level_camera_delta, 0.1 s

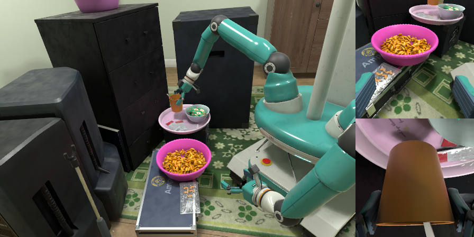R -71 636 1229, -61 77 -21, 33 0 -94, 78. L 150 652 608, -46 25 85, 88 0 48, 96. Camera 955, -5 53 85, 100 9 0

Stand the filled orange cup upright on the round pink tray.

R499514502500501500498 L500500500
